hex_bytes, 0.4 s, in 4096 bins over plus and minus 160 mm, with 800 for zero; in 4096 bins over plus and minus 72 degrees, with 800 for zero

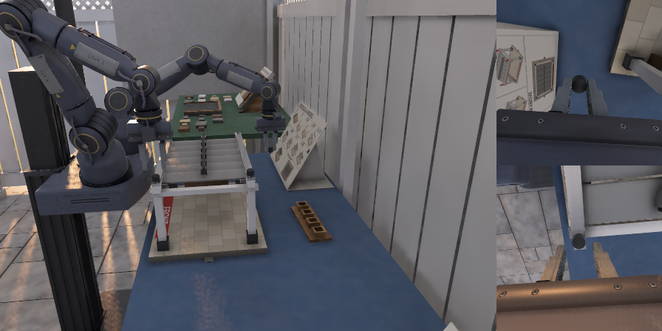R -260 366 990, 0 100 0, 99 0 11, 38. L 76 481 1464, 0 100 0, -99 0 -16, 21. Base. Camera 1428, -1 35 94, 100 2 0

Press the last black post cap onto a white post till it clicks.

7FF7F87FD800800800A8584BB4F3E2807801816FFF800800800
